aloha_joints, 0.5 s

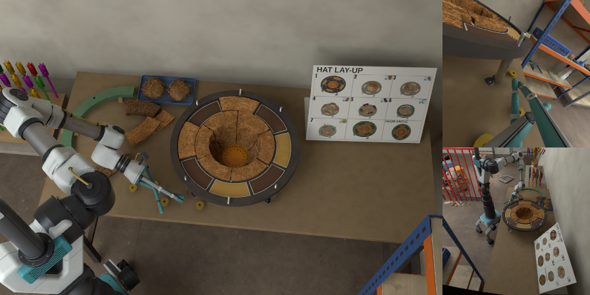R joints 100 -3 140 127 -6 32 51, 19 -447 42, -88 -33 -34, -34 94 0, 49, tips 0 80 172, -4 8 213, 1 -4 212. Torso joints 310. Base. Camera -634 -74 1748, 35 -32 -88, -70 -71 -2
[1.742, -0.061, 2.450, 2.211, -0.098, 0.563, 0.890, 0.28, 0.000, 0.080, 0.172, -0.004, 0.008, 0.213, 0.001, -0.004, 0.212, 0.310, 0.000, 0.000, 0.000]

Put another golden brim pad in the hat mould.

[1.655, 0.058, 2.378, 2.236, -0.142, 0.379, 0.848, 0.26, 0.000, 0.079, 0.173, -0.004, 0.005, 0.212, 0.000, -0.002, 0.212, 0.310, 0.000, 0.000, 0.000]
